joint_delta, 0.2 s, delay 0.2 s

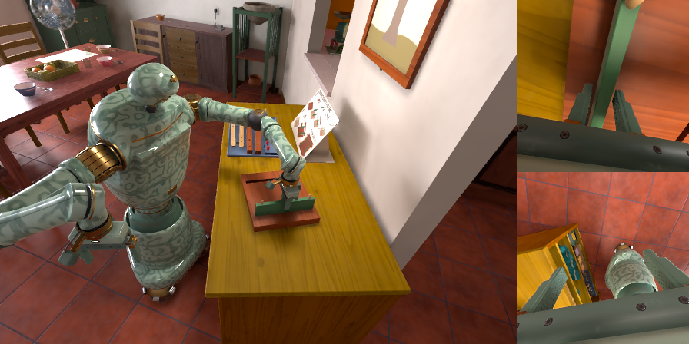R joints 154 88 -111 120 -133 146 -145, 387 -425 230, 0 0 -100, -86 -51 0, 110. L joints 108 15 -98 59 128 -103 -65, 656 122 78, -1 1 -100, -64 76 1, 30. Torso joints 185. Base. Camera 855 -600 851, -32 70 -64, 88 46 6

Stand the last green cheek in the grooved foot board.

R500500500500500500501500 L548525506533557441546500
